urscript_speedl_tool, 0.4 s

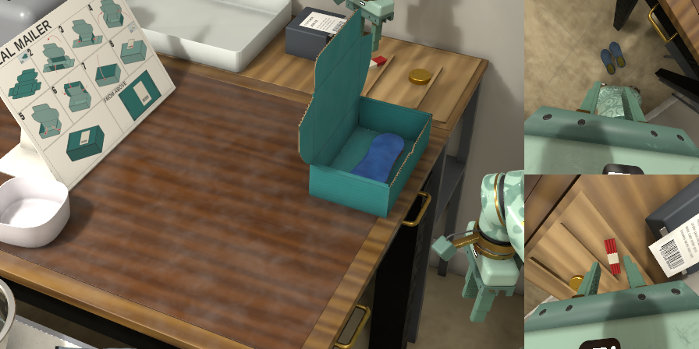R 233 1018 1744, -1 100 0, -60 -1 80, 41. L 316 985 899, -9 100 0, -7 0 100, 38. Base. Camera 1101, -1 63 78, 100 1 0

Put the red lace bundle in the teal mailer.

speedl(in_tool([-0.001, 0.000, 0.060, 0.03, -0.01, 0.06]), a=5) # right
rq_move(159) # right
speedl(in_tool([0.000, 0.000, 0.000, 0.00, 0.00, 0.00]), a=5) # left
rq_move(166) # left
set_base([0.000, 0.000, 0.000])
